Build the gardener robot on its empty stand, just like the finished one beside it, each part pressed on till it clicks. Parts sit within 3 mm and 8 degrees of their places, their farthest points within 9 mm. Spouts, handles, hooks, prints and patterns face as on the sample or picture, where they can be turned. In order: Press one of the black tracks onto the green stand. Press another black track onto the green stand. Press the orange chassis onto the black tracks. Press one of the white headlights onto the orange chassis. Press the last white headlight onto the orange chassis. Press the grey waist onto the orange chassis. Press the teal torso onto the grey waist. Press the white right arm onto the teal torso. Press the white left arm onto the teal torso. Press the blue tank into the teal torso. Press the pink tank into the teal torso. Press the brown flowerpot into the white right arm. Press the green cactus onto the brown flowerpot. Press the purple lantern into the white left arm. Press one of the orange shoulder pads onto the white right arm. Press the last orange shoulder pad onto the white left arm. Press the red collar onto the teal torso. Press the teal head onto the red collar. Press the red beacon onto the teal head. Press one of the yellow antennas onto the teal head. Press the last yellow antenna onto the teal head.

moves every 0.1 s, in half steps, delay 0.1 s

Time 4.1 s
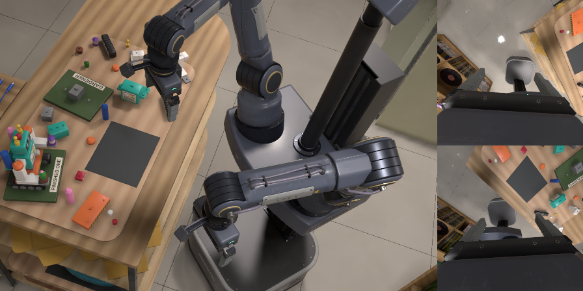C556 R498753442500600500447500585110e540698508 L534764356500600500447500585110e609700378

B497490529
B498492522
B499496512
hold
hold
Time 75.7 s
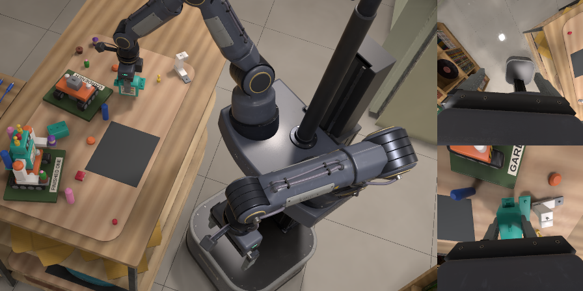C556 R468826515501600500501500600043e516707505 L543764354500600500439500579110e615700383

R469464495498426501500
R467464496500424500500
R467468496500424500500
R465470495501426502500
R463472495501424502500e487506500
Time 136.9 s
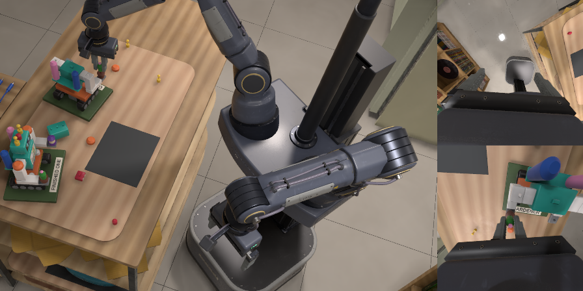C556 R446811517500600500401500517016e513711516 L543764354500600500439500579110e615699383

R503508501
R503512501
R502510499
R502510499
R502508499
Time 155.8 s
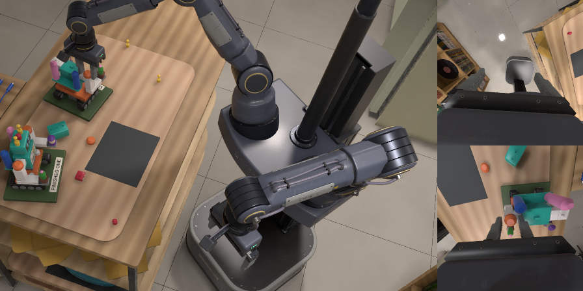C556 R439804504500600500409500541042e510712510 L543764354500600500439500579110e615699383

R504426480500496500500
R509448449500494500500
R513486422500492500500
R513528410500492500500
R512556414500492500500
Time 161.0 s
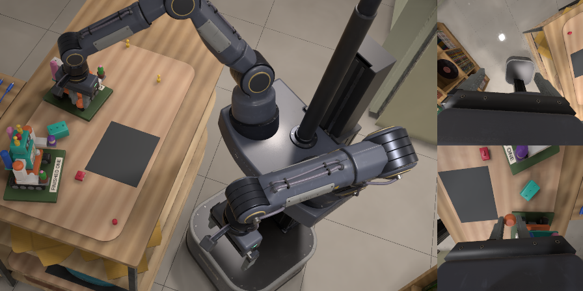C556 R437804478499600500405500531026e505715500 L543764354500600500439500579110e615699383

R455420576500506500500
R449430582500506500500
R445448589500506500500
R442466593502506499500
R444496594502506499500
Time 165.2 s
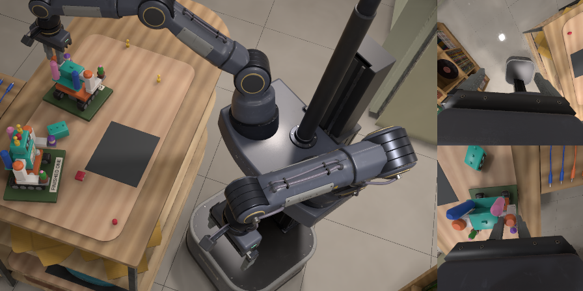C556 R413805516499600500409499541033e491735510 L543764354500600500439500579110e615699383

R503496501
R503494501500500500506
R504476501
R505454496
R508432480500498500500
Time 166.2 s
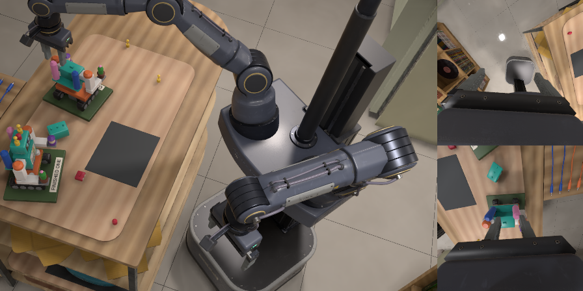C556 R418791500500600500408500539040e495726505 L543764354500600500439500579110e615699383

R540540397500496500500
R537546402500494500500
R537554400498494501500
R534556403498496501500
R533558407500496500500
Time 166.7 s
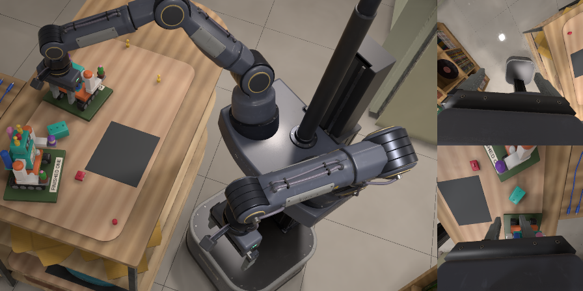C556 R427803473500600500406500535040e499721496 L543764354500600500439500579110e615699383

R534560409500494500500
R535564409500494500500
R534564411500494500500
R531568414
R531568421498496501500
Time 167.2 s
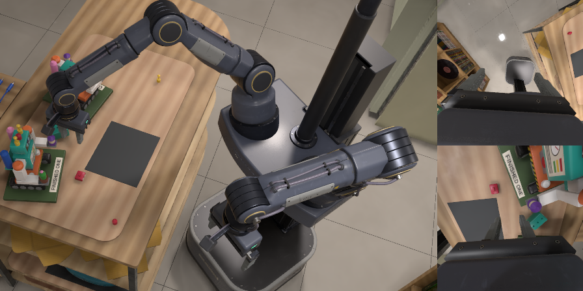C556 R435819450500600500405500530040e497724485 L543764354500600500439500579110e615699383

R526562433498496501500
R522554444498494501500
R515546462
R510532478
R506516492500498500500
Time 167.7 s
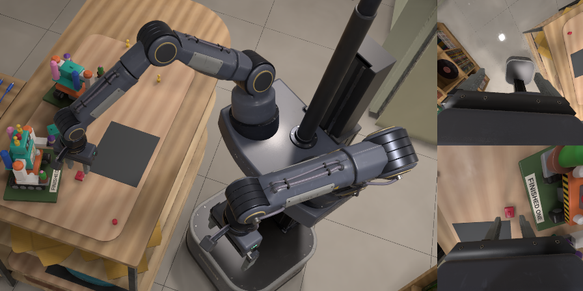C556 R440834435500600500404500527040e494732474 L543764354500600500439500579110e615699383

R502504499
R500500500
hold
hold
R501506502
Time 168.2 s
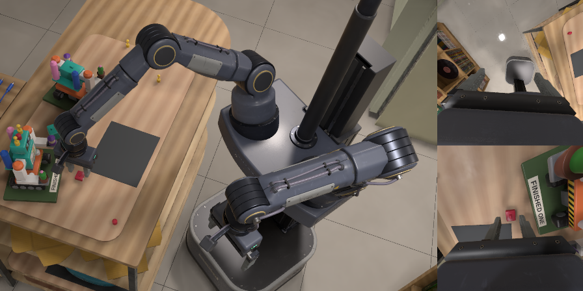C556 R440836434500600500404500526040e494734473 L543764354500600500439500579110e616699383

R501514502
R501526502
R501530502
R503526501
R503516501
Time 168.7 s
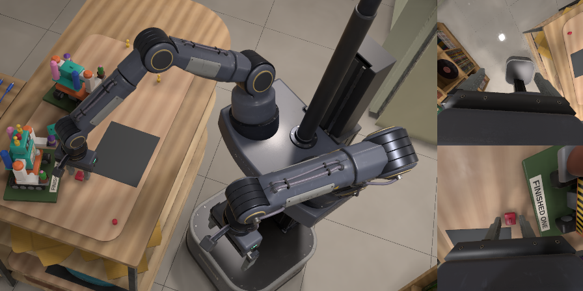C556 R440841435500600500404500526040e492737472 L543764354500600500439500579110e615699383

hold
hold
hold
R502498499500500500460
hold
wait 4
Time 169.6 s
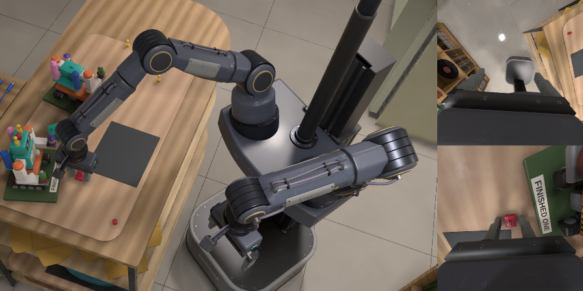C556 R440843434500600500404500526040e492738472 L543764354500600500439500579110e615699383

hold
hold
hold
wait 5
R501500504
hold
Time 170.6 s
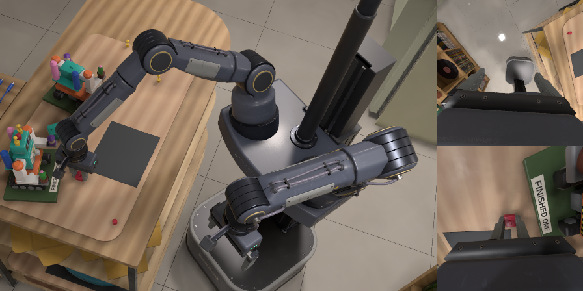C556 R440843434500600500404500526023e492738472 L543764354500600500439500579110e615699383

hold
R501480504500498500500
R499458509500492500500
R497432522500482500500
R494420540500474500500
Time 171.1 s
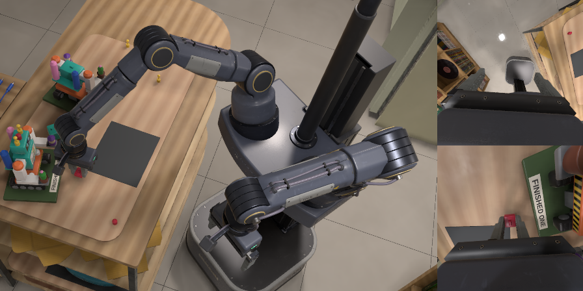C556 R440836437500600500402500520023e493734475 L543764354500600500439500579110e615699383

R491412556500466500500
R491414568500460500500
R487416578500458500500
R486422580500458500500
R485424583500458500500
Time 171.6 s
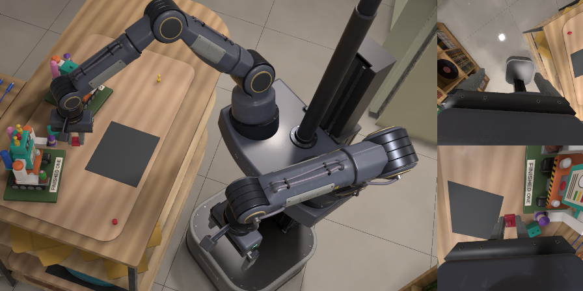C556 R437816452500600499400500490023e497724487 L543764354500600500439500579110e615699383

R486428587500458500500
R485432589500458500500
R484432593500456500500
R485438595500458500500
R483444598500458500500
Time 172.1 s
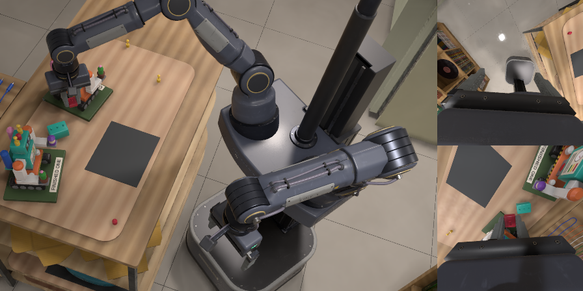C556 R433799474500600499411500454023e502718501 L543764354500600500439500579110e615699383

R483454602500458500500
R482462605501456502500
R483482602501458502500
R483502598502458499500
R489530577502458499500
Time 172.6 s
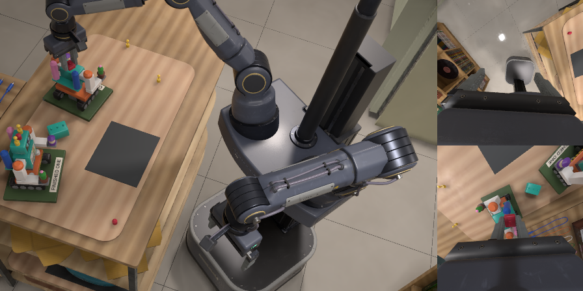C556 R428790500500600499434499425023e504717512 L543764354500600500439500579110e615699383

R493548551500460500500
R499550523501468502500
R501536508501478502500
R503518501501488502500
hold
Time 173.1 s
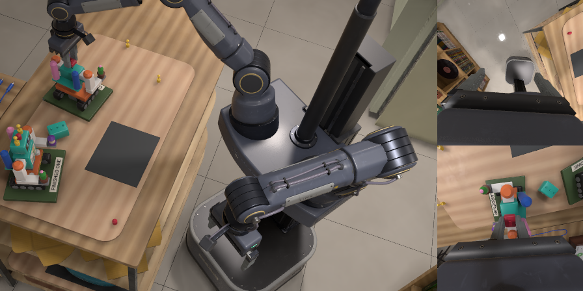C556 R426800510500600500458500409023e502722517 L543764354500600500439500579110e615699383

hold
R504498499500500500500
hold
R504502499
R502506499
R502510499
R503510501
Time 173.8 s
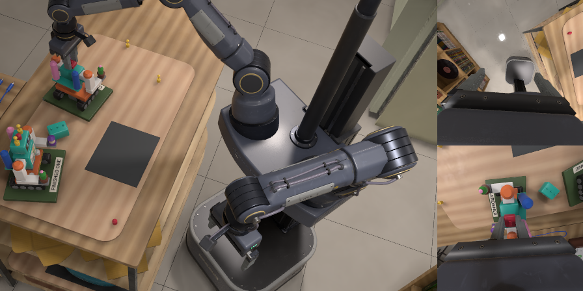C556 R426802510500600500459500409023e501723518 L543764354500600500439500579110e615699383

R504510501
R504508501
hold
R502502499
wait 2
R503510501
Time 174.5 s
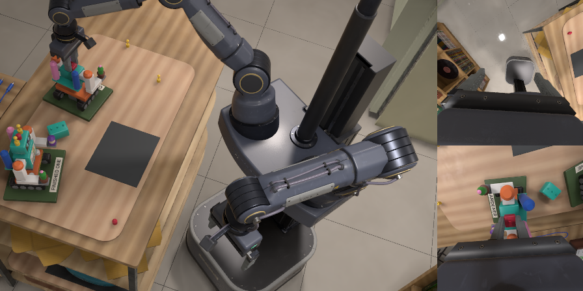C556 R426804510500600500458500409023e501723518 L543764354500600500439500579110e615699383

R503518501
R503526501
R503532501
R503532501
hold
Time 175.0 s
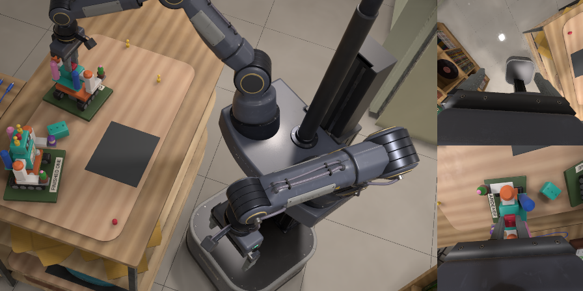C556 R426804510499600500458499409023e501723518 L543764354500600500439500579110e615699383

hold
R503516501
R503502501499500498511
R503500501
hold
hold
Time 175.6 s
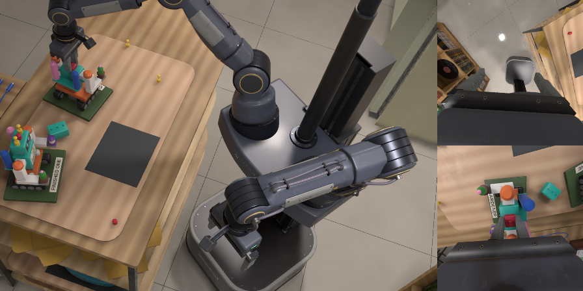C556 R426804510500600500459500409023e501723518 L542764354500600500439500579110e615699383

hold
hold
R502492499500500500540
R502474499
R502454493
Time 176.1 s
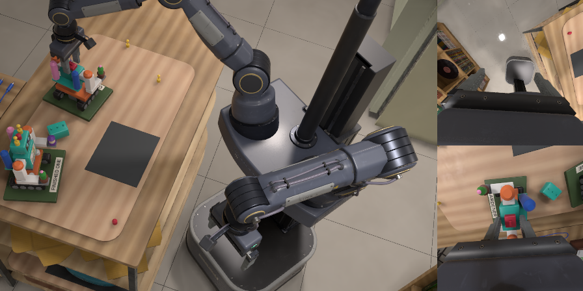C556 R426804510500600500459500409048e501723518 L543764354500600500439500579110e615699383

R496436468501506502500
R488434439500514500500
R483446409500522500500
R478470394500528500500
R480506393500530500500
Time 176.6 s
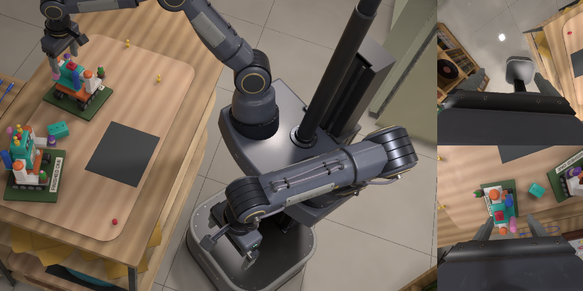C556 R423791499500600499451500413074e500722512 L543764354500600500439500579110e615699383

R481542403500530500500
R485574421500530500500
R489596440500530500500
R494606462501530502500
R496608476499528503500
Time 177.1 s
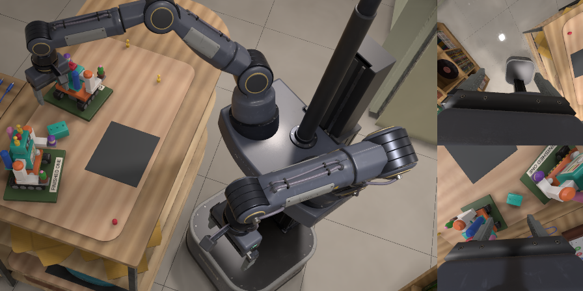C556 R418803476500600500429500429074e492730499 L543764354500600500439500579110e615699383

R500600487498528501500
R500582494500528500500
R503564497500524500500
R501542497501516502500
R503520501499508503500
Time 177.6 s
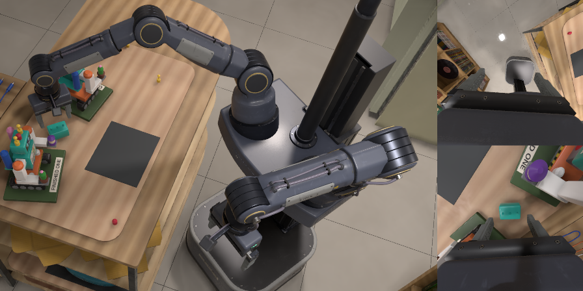C556 R417827472500600500414500449074e487740496 L543764354500600500439500579110e616699383

hold
R503498501500500500500
hold
hold
R504506499
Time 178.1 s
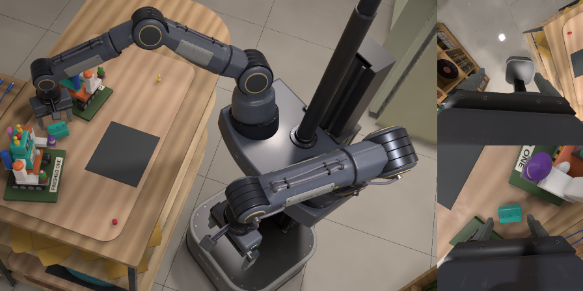C556 R417830472500600500412500452074e486741496 L543764354500600500439500579110e615699383

R504516499
R503528501
R503534501
R503538501
R502536499
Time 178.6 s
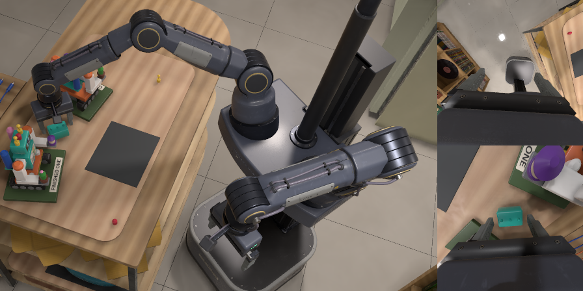C556 R417835472500600500412500452074e485743495 L543764354500600500439500579110e615699383

R503528501
R503516501
hold
R502500499
R502498499500500500460
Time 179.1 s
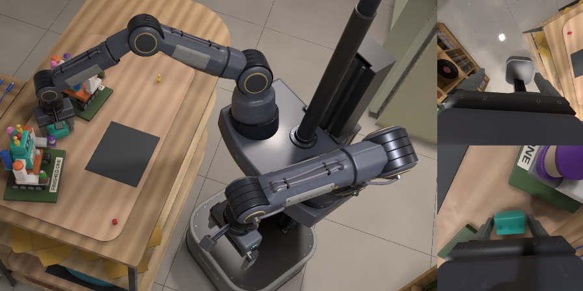C556 R418842472500600500412500452074e484747495 L543764354500600500439500579110e615699383

R502498499500500500460
R502496499500500500460
R502496499500500500460
R502498499500500500490
R503498501500500500490
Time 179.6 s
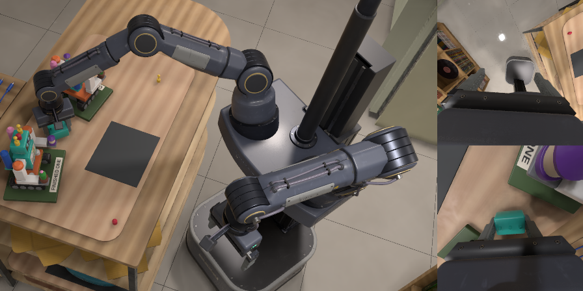C556 R417842472500600500412500452057e484747495 L543764354500600500439500579110e615699383

R503498501500500500490
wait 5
R503476501501504502500
R503452501501508502500
R503424501500514500500
R506408504500522500500
R506394511500528500500
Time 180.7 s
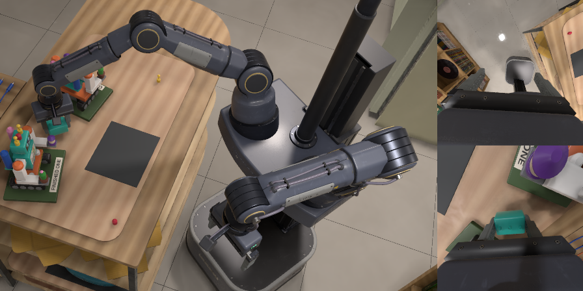C556 R417831473500600500409500458057e487740495 L543764354500600500439500579110e615699383

R507388516500534500500
R508388525500536500500
R509388533500536500500
R512392542499536498500
R514398554499536498500
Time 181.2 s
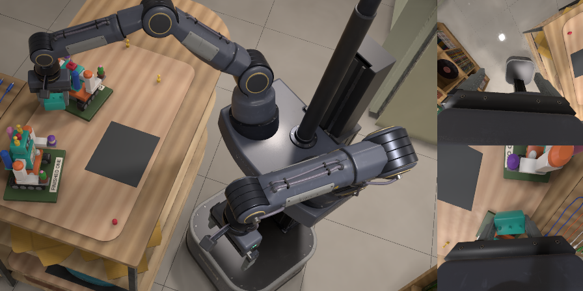C556 R419804479499600500401499487057e494727499 L543764354500600500439500579110e615699383

R519414572500534500500
R521432584500534500500
R524460593500534500500
R523490598500536500500
R521520584500536500500
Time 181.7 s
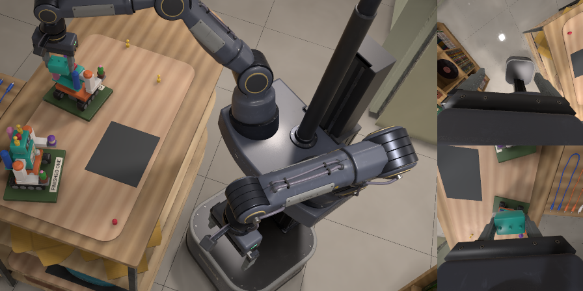C556 R423787499500600500402500518057e502719508 L543764354500600500439500579110e615699383

R517540560500532500500
R511544532500524500500
R505534515500518500500
R504520505500510500500
hold
